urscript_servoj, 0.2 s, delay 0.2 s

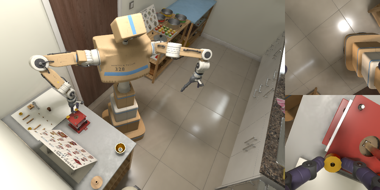R joints -30 114 -24 135 -33 -18 158, 161 -453 146, 0 0 -100, 85 -52 0, 20, tips 0 -18 146, 0 18 147. L joints 126 -13 104 91 84 34 -76, 385 414 402, 0 0 -100, 0 -100 0, 126, tips 0 75 146, 0 -74 147. Torso joints 642. Base. Camera 955 -293 1305, -54 29 -79, 34 93 10
servoj([-0.5175, 1.9841, -0.4154, 2.3529, -0.5826, -0.3085, 2.7597]) # right
rq_move(215) # right
set_thumb([0.000, -0.018, 0.146]) # right
set_index([0.000, 0.018, 0.147]) # right
servoj([2.1930, -0.2231, 1.8198, 1.5951, 1.4612, 0.5988, -1.3291]) # left
rq_move(0) # left
set_thumb([0.000, 0.075, 0.146]) # left
set_index([0.000, -0.074, 0.147]) # left
set_torso([0.642])
set_base([0.000, 0.000, 0.0000])

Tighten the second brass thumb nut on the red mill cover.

servoj([-0.5200, 1.9996, -0.4244, 2.3529, -0.5638, -0.2995, 1.9046]) # right
rq_move(203) # right
set_thumb([0.000, -0.021, 0.146]) # right
set_index([0.000, 0.021, 0.147]) # right
servoj([2.1941, -0.2224, 1.8201, 1.5934, 1.4619, 0.6002, -1.3277]) # left
